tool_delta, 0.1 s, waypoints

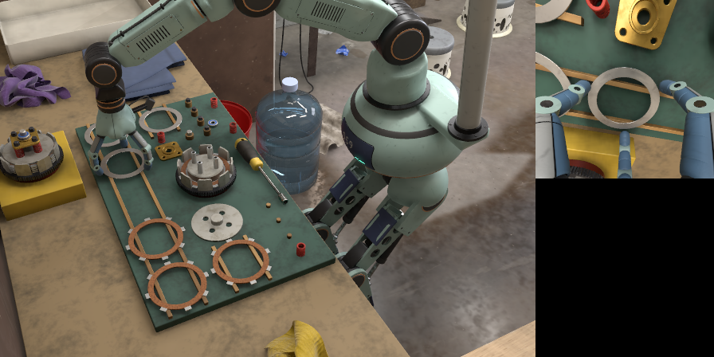R -336 898 1065, 1 100 0, 16 0 -99, 107, tips 0 -61 147, 53 31 147, -54 31 147. Base. Camera 940, 0 67 74, 100 0 0

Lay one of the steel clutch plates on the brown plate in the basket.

R500500502500500500498t500503500i498499500m502499500 B500500500
